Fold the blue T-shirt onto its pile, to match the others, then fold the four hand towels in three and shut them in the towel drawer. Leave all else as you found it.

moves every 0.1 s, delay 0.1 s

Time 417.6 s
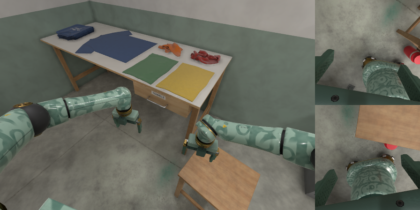C545 R541656325500600500596500471110e584567279 L459652358501600500596499471110e408575311 E517545

hold
E510499
E535498
E568497
E598495
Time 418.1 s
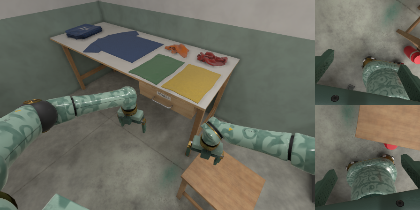C545 R548656322500600500593500463110e588567272 L469652361501600500593499464110e415575318 E521545

E616494
E615494
E595495
E561497
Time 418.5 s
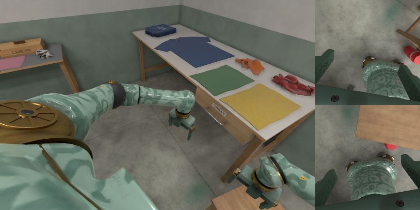C544 R584657288500600500566500425110e597567226 L531652358500600499567499425110e463575344 E548543

hold
hold
hold
hold
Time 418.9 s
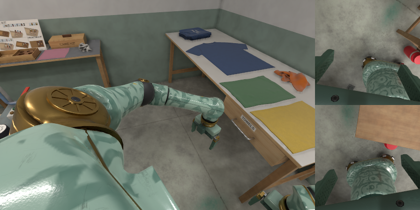C543 R591657273500600500554500416110e595567210 L550652351500600499554499416110e481576348 E557543

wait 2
E499500
E485506
E459516
E425530
E394542
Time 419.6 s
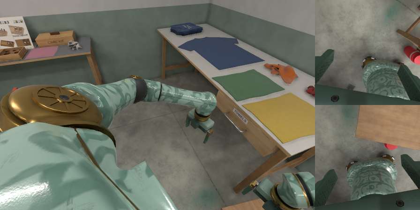C545 R587656282500600500562500421110e596567220 L539652356500600499562499421110e470575347 E552545

E371551
E362555
E366554
E385546
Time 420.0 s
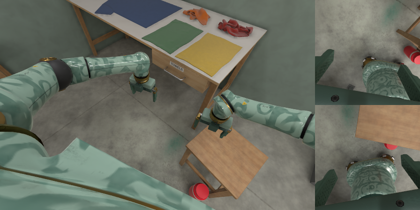C558 R548652325500600500593500464110e588563276 L469648364501600500593499464110e414571320 E521557

E416534
E451519
hold
hold
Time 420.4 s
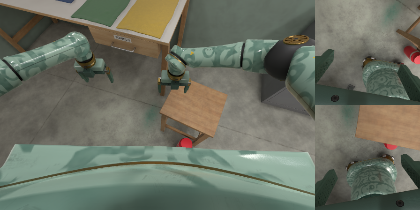C566 R513650340500600500600500498110e567561308 L425646349501600500600499498110e389569289 E501566

hold
hold
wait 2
B500501499
B499506495
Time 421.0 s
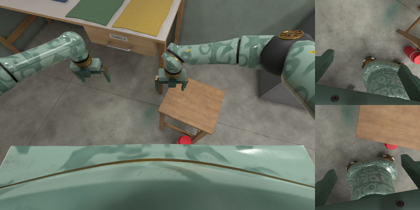C566 R511650340500600500600500500110e566561309 L424646348501600500600499500110e388569288 E500566

B498514489
R499499499 L499500499 B497523482
B495531475
B494538470
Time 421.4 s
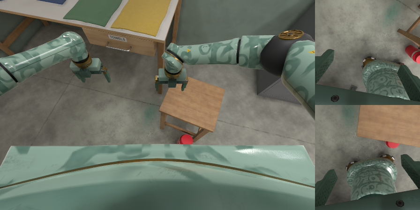C566 R511650340500600500600500500110e567561310 L423646348501600500600499500110e389569287 E500566

B494543466
B494547463
B494549462
B494548462
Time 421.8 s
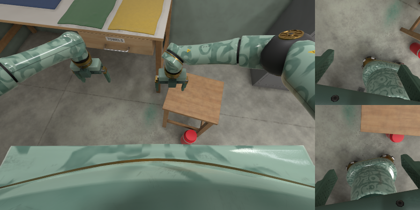C566 R511650340500600500600500500110e568560310 L424646348501600500600499500110e390569287 E500566

L500499500 B494546463
B495543466
B495538470
B496531476
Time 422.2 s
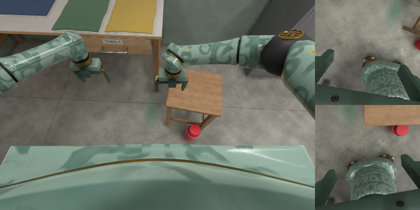C566 R511650340500600501600500500110e567561310 L424646348501600500600499500110e390569287 E500566

B497523482
R501500500 B498513489
B499506496
B501504500
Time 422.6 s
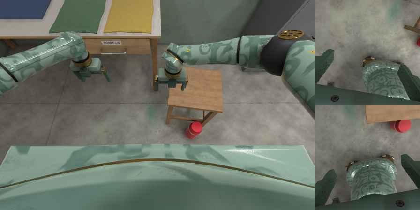C566 R511650340500600500600500500110e567560309 L424646348501600500600499500110e389569288 E500566

B503507500
B505511500
B507516500
B510521500
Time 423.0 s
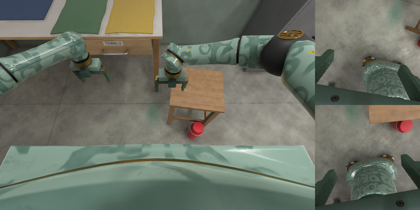C566 R511650340500600500600500500110e567561309 L424646348501600500600499500110e389569287 E500566

B512525500
B513530500
B515534500
B517538499
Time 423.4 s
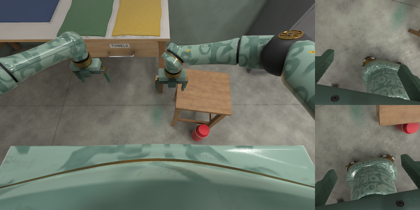C566 R511650340500600500600500500110e568561308 L423646348501600500600499500110e390569287 E500566

B518541499
B520544500
B522548500
B523551499
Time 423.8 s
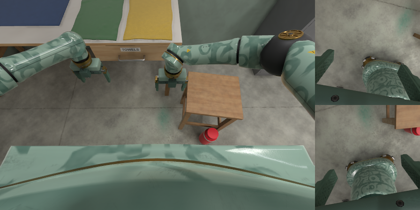C566 R511650340500600501600500500110e566561309 L423645348501600500600499500110e388569288 E500566

B523553499
B524555500
B525557500
B526559499
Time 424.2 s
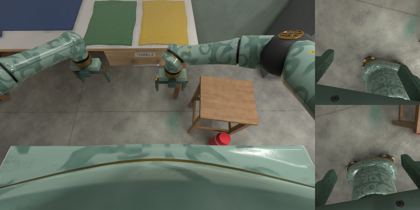C566 R511650340500600500600500500110e569561308 L423645348501600500600499500110e391569287 E500566

B527560499
B527560499
B527561499
B527561500
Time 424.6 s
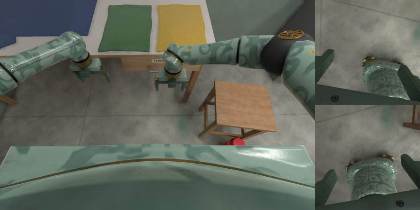C566 R511650340500600500600500500110e569561307 L423646348501600500600499500110e392569286 E500566

B527560500
B527559499
B526558499
B525557500
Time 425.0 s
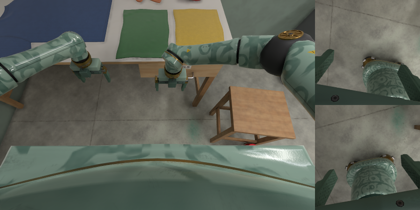C566 R511650340500600500600500500110e566561309 L423646348501600500600499500110e388569288 E500566

B525555500
B524553499
B522550499
B521548500
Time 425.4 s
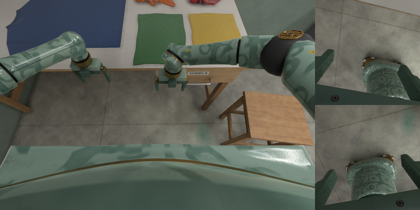C566 R511650340500600500600500500110e569561307 L424646348501600500600499500110e391569286 E500566

B520545500
B518541499
B517538499
B515534500
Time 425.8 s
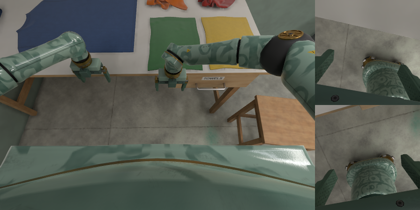C566 R511650340500600500600500500110e566561309 L424646348501600500600499500110e389569288 E500566

B513530500
B512526500
B510521500
B507516500
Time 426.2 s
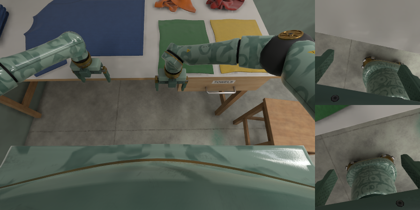C566 R511650340500600500600500500110e568561308 L424646348501600500600499500110e390569287 E500566

B505512500
B503507500
hold
B501501500
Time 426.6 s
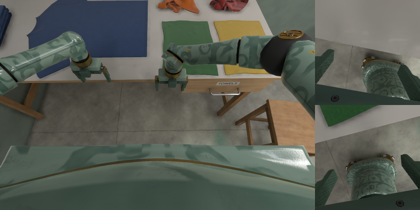C566 R511650340500600500600500500110e567561309 L424646348501600500600499500110e389569288 E500566

B501501500
B501502500
B501503500
B502504499
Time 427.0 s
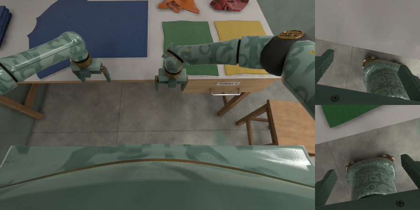C566 R511650340500600500600500500110e566561309 L424646348501600500600499500110e389569288 E500566

B502505500
B502506500
B503507500
B504507500
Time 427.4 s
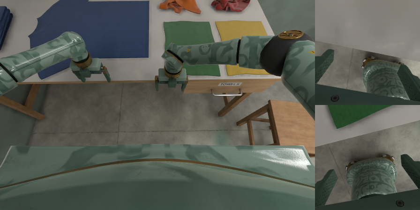C566 R511650340500600500600500500110e566561309 L424646348501600500600499500110e389569288 E500566

B504508500
B503509500
B504509500
B504509500
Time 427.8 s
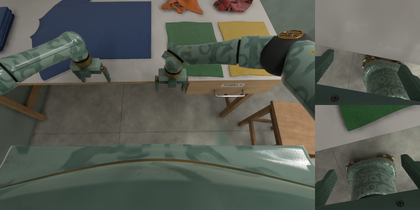C566 R511650340500600500600500500110e567561309 L424646348501600500600499500110e389569287 E500566

B504510500
B504510500
B505510500
B505510499
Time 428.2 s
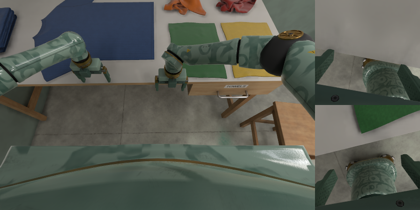C566 R511650340500600500600500500110e567561309 L424646348501600500600499500110e389569288 E500566

B504509499
B504509500
B504509500
B504509500
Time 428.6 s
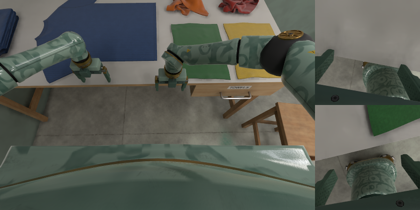C566 R511650340500600500600500500110e566561309 L424646348501600500600499500110e388569288 E500566

B504509500
B504508500
B503507500
B503507500
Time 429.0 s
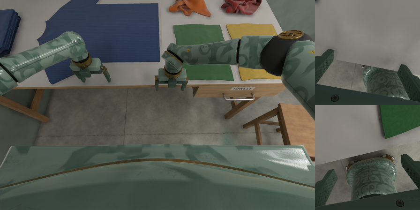C566 R511650340500600500600500500110e567561309 L424646348501600500600499500110e389569288 E500566

B503506500
B502505500
B501504500
B501503500
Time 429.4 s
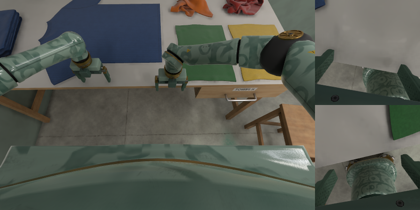C566 R511650340500600500600500500110e566561309 L424646348501600500600499500110e389569287 E500566

B501502500
hold
hold
B501501500
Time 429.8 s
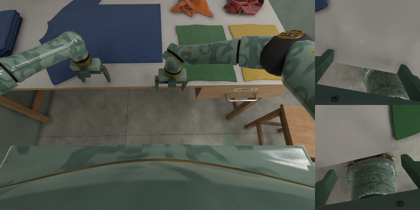C566 R511650340500600500600500500110e566561309 L424646348501600500600499500110e389569288 E500566

B501502500
B501503500
B501503500
B502504500
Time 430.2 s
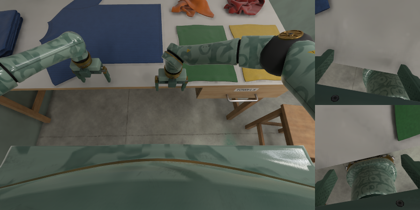C566 R511650340500600500600500500110e566561309 L424646348501600500600499500110e389569288 E500566

B502504500
B502504500
B502504500
B502505500
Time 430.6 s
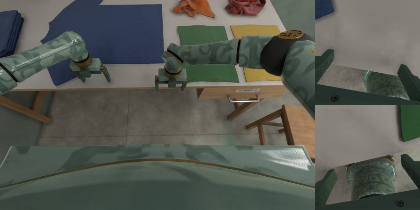C566 R511650340500600500600500500110e566561309 L424646348501600500600499500110e389569288 E500566

B502504500
B501503500
B501503500
hold
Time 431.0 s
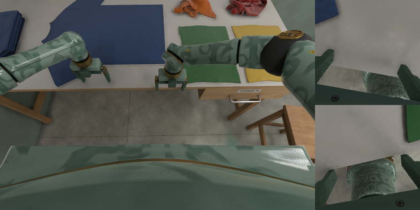C566 R511650340500600500600500500110e566561309 L424646348501600500600499500110e389569288 E500566

hold
hold
hold
hold
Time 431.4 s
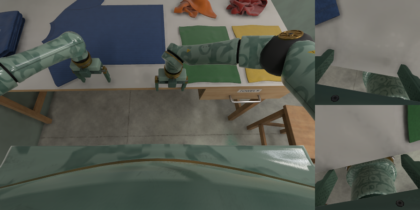C566 R511650340500600500600500500110e566561309 L424646348501600500600499500110e388569288 E500566

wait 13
R502490497500500500460 L500490498500500500460
R504479495500499500460 L500480496500499500460
R506469492500499500460 L499470493501499500460
R508463490500499500480 L499465491500499501478
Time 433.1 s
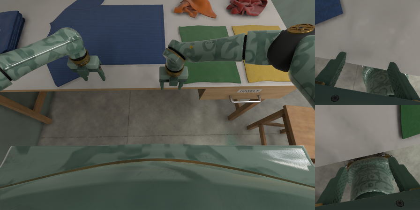C566 R512644339500600501600500501056e569558309 L423640347501600500600499501062e387567287 E500566

R513465491 L498467491500499501500
R519471493 L498474492
R525476495 L498478493
R531477497 L497480492
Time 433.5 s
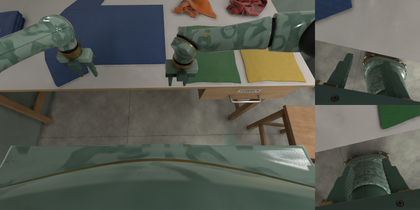C566 R518630335500600501600500502050e578548310 L423627343500600501600500502050e381560285 E500566

R536479499 L497481492
R541480501 L498482492
R544480502 L497483493
R547481503 L497483493
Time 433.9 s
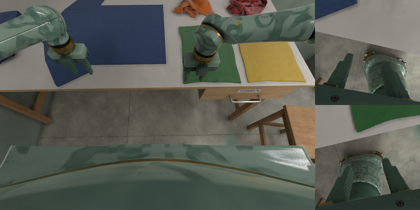C566 R534621335499600501600500502050e592540305 L421619340500600501600500502050e377556283 E500566

R548481503 L497484492
R549481504499500499500 L497484492
R547482503 L497484493
R545482503 L497484493
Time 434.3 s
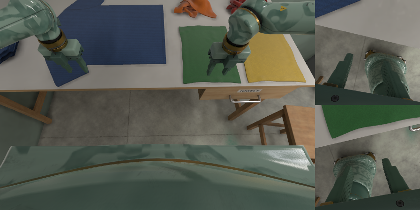C566 R555613337500600500600500502050e607533296 L420612337500600501600500502050e374552281 E500566

R536484502 L497487494
R525489501 L498490495
R512494500
hold
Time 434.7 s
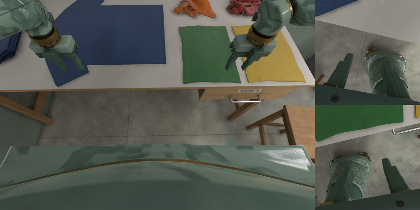C566 R569607338500600500600500502050e615530288 L419607335500600500600500502050e372550279 E500566

hold
R500500500
hold
B502503500
B505508500
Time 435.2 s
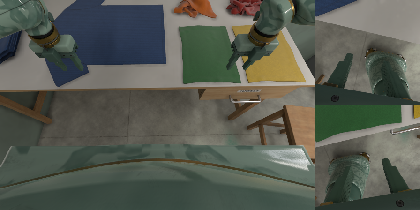C566 R569607338500600500600500502050e615529287 L419607335500600500600500502050e372549279 E500566

B509513501
B513518501
B516523501
B519527501
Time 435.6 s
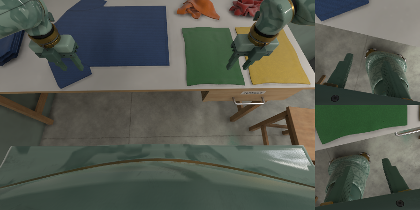C566 R569607338500600500600500502050e615529288 L419607335500600500600500502050e372549280 E500566

B521531501
B524534502
B526537502
B527539502
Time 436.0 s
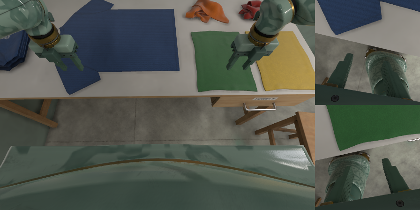C566 R569607338500600500600500502050e615529288 L419607335500600500600500502050e372549280 E500566

B527539502
B527539502
B527539501
B526538501
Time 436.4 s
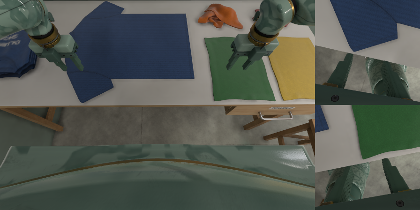C566 R569607338500600500600500502050e615529287 L419607335500600500600500502050e372549279 E500566

B524535502
B522532502
B520529501
B517524501
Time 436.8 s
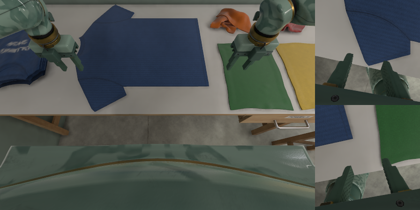C566 R569607338500600500600500502050e615529287 L419607335500600500600500502050e372549279 E500566

B514520501
B510515501
B506509500
hold
